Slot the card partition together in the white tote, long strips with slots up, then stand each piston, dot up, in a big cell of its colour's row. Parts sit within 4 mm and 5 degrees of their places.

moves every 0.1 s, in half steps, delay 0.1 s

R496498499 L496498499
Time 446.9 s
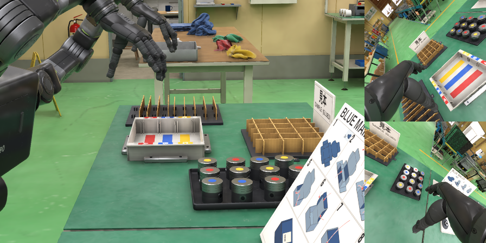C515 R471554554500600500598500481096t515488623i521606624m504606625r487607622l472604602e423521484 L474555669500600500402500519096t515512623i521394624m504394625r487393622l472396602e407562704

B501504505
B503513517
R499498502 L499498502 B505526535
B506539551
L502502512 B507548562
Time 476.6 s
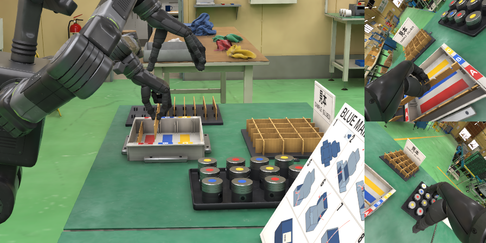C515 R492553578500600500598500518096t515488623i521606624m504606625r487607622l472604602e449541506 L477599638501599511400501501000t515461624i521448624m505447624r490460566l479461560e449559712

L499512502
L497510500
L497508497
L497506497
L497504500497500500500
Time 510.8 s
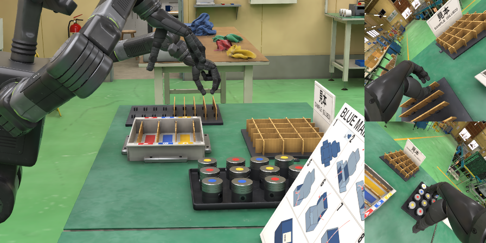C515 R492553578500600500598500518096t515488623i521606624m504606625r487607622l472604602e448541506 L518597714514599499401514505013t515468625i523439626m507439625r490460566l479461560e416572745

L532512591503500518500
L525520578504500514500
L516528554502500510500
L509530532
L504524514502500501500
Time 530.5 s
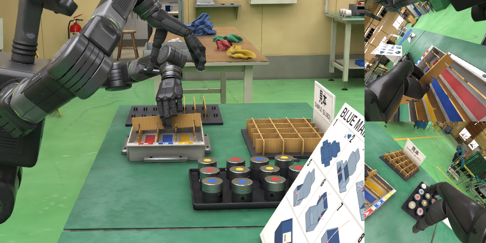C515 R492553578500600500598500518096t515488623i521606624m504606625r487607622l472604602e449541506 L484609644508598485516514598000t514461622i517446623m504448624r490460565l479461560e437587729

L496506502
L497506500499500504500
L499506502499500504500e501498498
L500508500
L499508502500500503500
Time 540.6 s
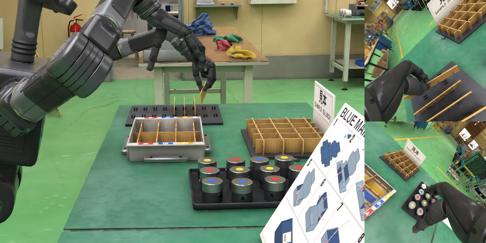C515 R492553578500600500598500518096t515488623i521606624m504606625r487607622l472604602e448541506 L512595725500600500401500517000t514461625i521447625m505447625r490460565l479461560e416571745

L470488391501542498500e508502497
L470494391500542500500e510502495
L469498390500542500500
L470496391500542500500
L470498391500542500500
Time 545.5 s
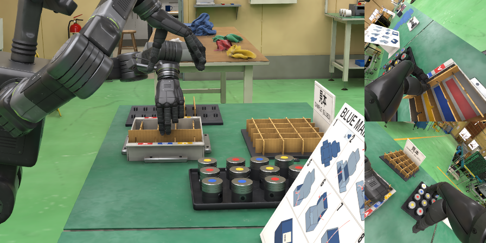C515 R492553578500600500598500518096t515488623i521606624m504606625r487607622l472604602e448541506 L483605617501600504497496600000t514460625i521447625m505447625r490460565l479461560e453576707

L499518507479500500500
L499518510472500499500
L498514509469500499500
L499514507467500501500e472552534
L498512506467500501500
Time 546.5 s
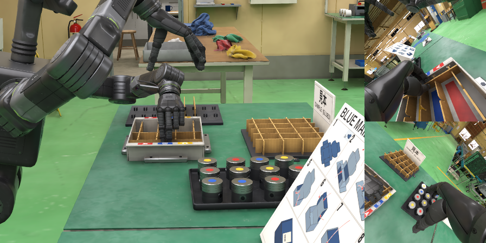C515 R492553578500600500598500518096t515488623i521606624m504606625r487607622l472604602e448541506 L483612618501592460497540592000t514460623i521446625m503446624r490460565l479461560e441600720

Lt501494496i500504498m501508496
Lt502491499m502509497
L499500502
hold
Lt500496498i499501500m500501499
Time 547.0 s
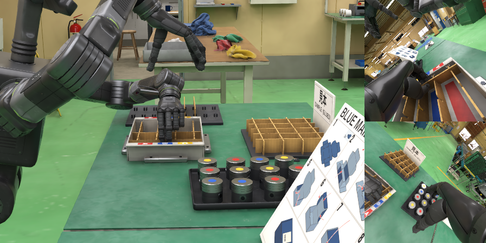C515 R492553578500600500598500518096t515488623i521606624m504606625r487607622l472604602e449541506 L483612618501590456497544590000t514460623i522446624m505447624r490460565l479461560e441601720

Lt499501499i500501500m499501499
Li500500499m499500499
L497498503t500502499i500500499
L497490503
L497478503t500500499
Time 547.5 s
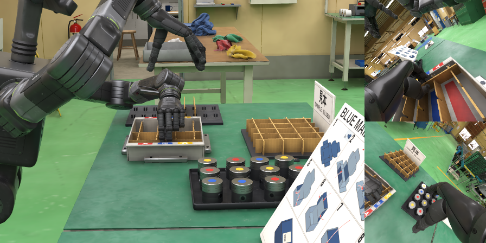C515 R492553578500600500598500518096t515488623i521606624m504606625r487607622l472604602e449541506 L483613618500590456497544590002t514462622i522445624m504445624r490460565l479461560e441601720

L497464503
L497450503t500499500m499501499
L498444517
L498448541t500498500m499501498e492472522
L498464562m500500499e477480536
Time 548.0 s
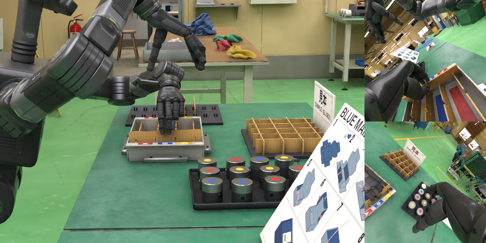C515 R492553578500600500598500518096t515488623i521606624m504606625r487607622l472604602e448541506 L483603620500590456497544590002t514462622i522445624m503446623r490460565l479461560e441596722

L497482570m501500500
L496494563
L498498548
L498498530t500498499m500501500
hold
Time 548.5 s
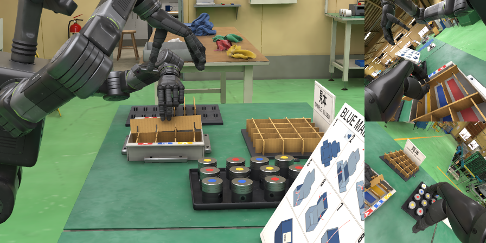C515 R492553578500600500598500518096t515488623i521606624m504606625r487607622l472604602e449541506 L483599634501590456497544590001t514461622i522445624m504445623r490460565l479461560e435595729

hold
Li501501500m500501500
hold
L499498502
Lm500502499
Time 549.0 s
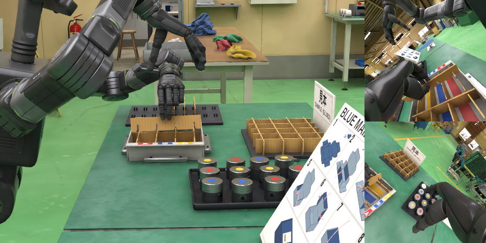C515 R492553578500600500598500518096t515488623i521606624m504606625r487607622l472604602e448541506 L483599635500590456497544590001t514461621i523445624m504445624r490460565l479461560e435595729

Lt500499502i498506499m501504500
Lt501494502i497507499m501506500
Lm501507500
Li498507498
Li499507498m501506497
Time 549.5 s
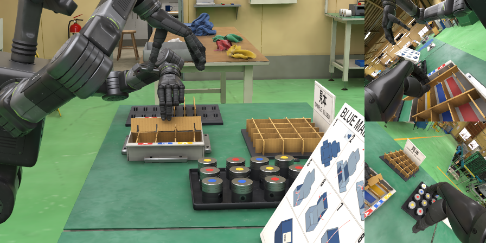C515 R492553578500600500598500518096t515488623i521606624m504606625r487607622l472604602e449541506 L483599635500590456497544590000t514462625i520448625m504449625r490460565l479461560e435595729

Li500507498m500503497
Li502507497m500498498
hold
hold
Li499498500
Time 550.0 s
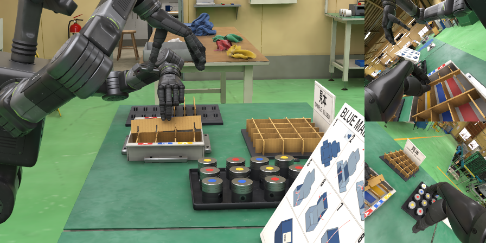C515 R492553578500600500598500518096t515488623i521606624m504606625r487607622l472604602e449541506 L483599635500590456497544590000t514463625i521450624m505447624r490460565l479461560e435595729

Li498496500m499504499
Li498495500m499505498
Li498498499m499507498
Li499503499
L498498493506502500500i501508499m501506498
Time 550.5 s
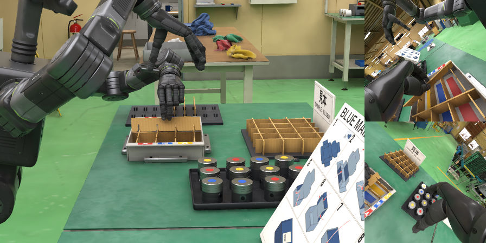C515 R492553578500600500598500518096t515488623i521606624m504606625r487607622l472604602e449541506 L483599635500590456497544590000t515460625i519443624m503449624r490460565l479461560e435595729

L499496480514504499500i502507499m502504498
L498492469521504497500
L498492466524506497500
L498492466524506497500
L498494466525506498500
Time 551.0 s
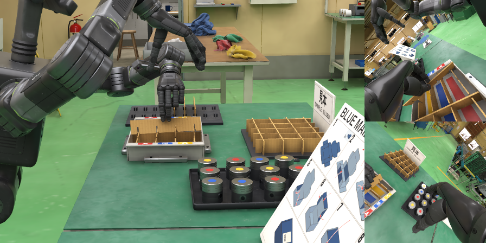C515 R492553578500600500598500518096t515488623i521606624m504606625r487607622l472604602e449541506 L483599630500595470501530595000t515462625i521447625m505450624r490460565l479461560e443588723

L498494466524506497500
L498494466524506497500
L496494468524506497500e530454457
L496494468524506497500
L496494468524506497500
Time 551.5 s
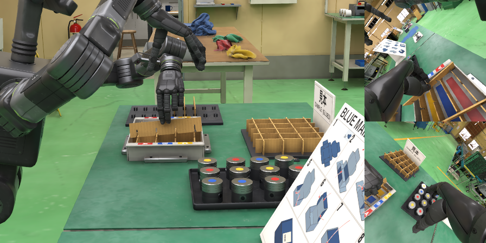C515 R492553578500600500598500518096t515488623i521606624m504606625r487607622l472604602e448541506 L483598622501600490506510599000t515462625i521447625m505450624r490460565l479461560e451577712

L498494466524504500500
L498494475520504499500
L498496487
hold
hold
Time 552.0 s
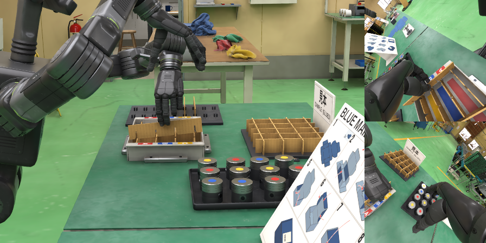C515 R492554578500600500598500518096t515488623i521606624m504606625r487607622l472604602e448541506 L483598616502600505510494599000t515462625i521447625m505450624r490460565l479461560e455571703

hold
L497498500502502501500
L498500499503506503500
L498500499504508501500
L498502499504508501500
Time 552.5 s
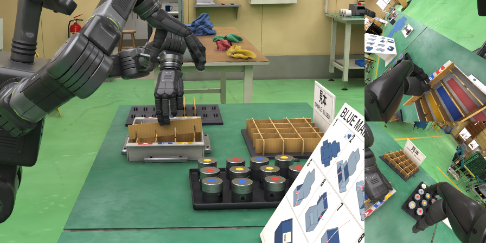C515 R492553578500600500598500518096t515488623i521606624m504606625r487607622l472604602e448541506 L483598616501600507512493599000t515462625i521447625m505450624r490460565l479461560e455571702

L497500500504506501500
L497500500503506503500
hold
hold
hold
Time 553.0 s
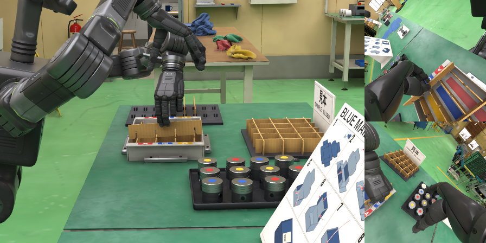C515 R492553578500600500598500518096t515488623i521606624m504606625r487607622l472604602e448541506 L483598616500600509517491598000t515462625i521447625m505450624r490460565l479461560e456571700

L499500502503500500500
hold
L499506502
L497510503
L496512502
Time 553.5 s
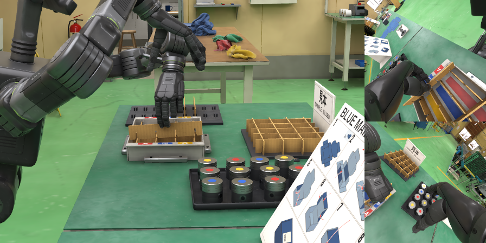C515 R492553578500600500598500518096t515488623i521606624m504606625r487607622l472604602e448541506 L483600616500599510517490598000t515462625i521447625m505450624r490460565l479461560e456571700

L496508502
L494504500499500502500
L494504500
L496504502500500503500
L499506502500500503500
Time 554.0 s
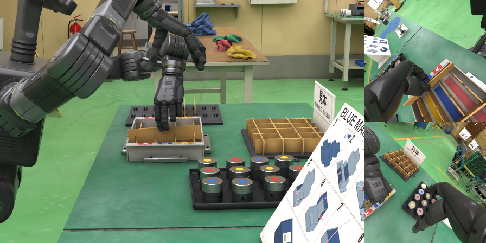C515 R492553578500600500598500518096t515488623i521606624m504606625r487607622l472604602e448541506 L483602616499599510517490598000t515462625i521447625m505450624r490460565l479461560e456573700

L499508502500500506500
L499510502
L500512503500500503500
L502516501499500502500
L502520501
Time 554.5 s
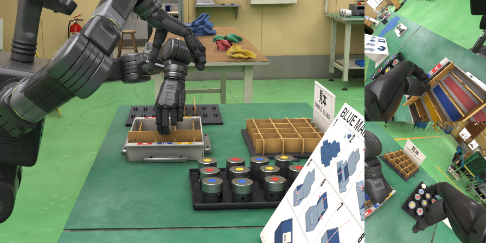C515 R492553578500600500598500518096t515488623i521606624m504606625r487607622l472604602e448541506 L483605616495599510517491598000t515462625i521447625m505450624r490460565l479461560e456575699

L499520502494500500500
L498518506486500501500e493522520
L498514506479500500500
L499512510469500499500
L498510509463500500500
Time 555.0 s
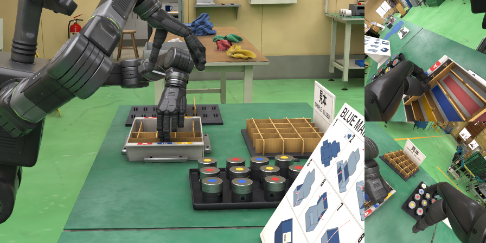C515 R492553578500600500598500518096t515488623i521606624m504606625r487607622l472604602e448541506 L483610616495600496518504598000t515462625i521447625m505450624r490460565l479461560e454582705

L498510509463500500500
L498506506469500499500
L499504504479500500500
Li500501499m499498500
Li499503499m499496500
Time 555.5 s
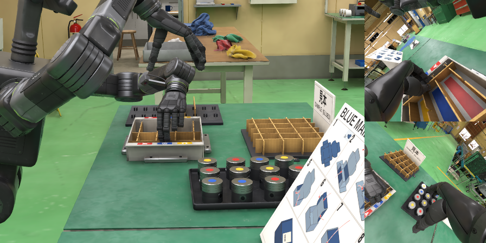C515 R492553578500600500598500518096t515488623i521606624m504606625r487607622l472604602e448541506 L483611617495596474518526595000t515462625i521446625m505449624r490460565l479461560e449593711

L497500500i499505498m498496499
Li499508498m498497499
Lt500497499i500504499m499499500
Lt501500500i501500500m501501501
L499496502t500501500i500498500m501500502
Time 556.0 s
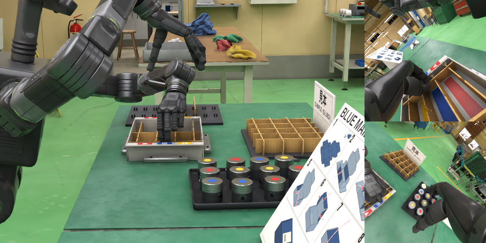C515 R492553578500600500598500518096t515488623i521606624m504606625r487607622l472604602e448541506 L483611617495597474517526595001t515462625i521446625m503446623r490460565l479461560e449593711

L497496503t500501500i500497500m500499501
L499494504t500502500i500497500m500497501
Lt500503500i500497500m500496500
Lt500506500i501496500m501495501
Lt500504499m502496501
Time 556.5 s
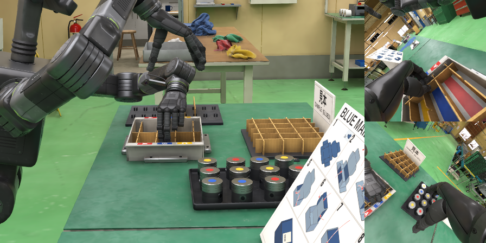C515 R492553578500600500598500518096t515488623i521606624m504606625r487607622l472604602e448541506 L483611617495597474518526595009t515466625i521441625m504443624r490460565l479461560e449593711

Li502498500m502497501
Lm502497501
L497496500m501496501
L497488500m501496501
L496474502m501496501
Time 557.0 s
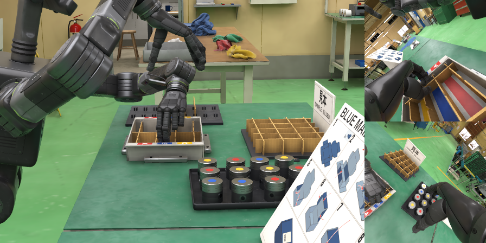C515 R492553578500600500598500518096t515488623i521606624m504606625r487607622l472604602e448541506 L483610617495597474517526595014t515468624i523439625m506439625r490460565l479461560e449592711

L498454509500496500500
L501440520500492500500m500501500
L507442549503480503500e485460538
L511454579505468504500t499500500
L515470598505460504500
